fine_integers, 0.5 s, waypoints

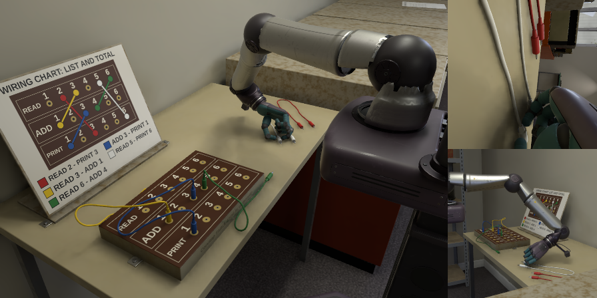R 388 -256 2, -46 59 -67, -79 -61 0, 7, tips 17 31 106, 18 63 108, 7 43 74, -10 40 66, -22 39 59. Base. Camera 4 734 612, 44 -73 -52, -85 -52 0
38805,-25578,224,-23132,11411,10382,734,1711,3089,10629,1795,6319,10776,665,4326,7356,-981,4031,6618,-2172,3897,5927,0,0,0

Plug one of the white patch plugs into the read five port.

38734,-25539,-441,-23131,11548,10237,12,1696,3589,10616,1785,5822,10760,665,4396,7274,-984,4044,6623,-2154,3896,5930,-17,-37,-1
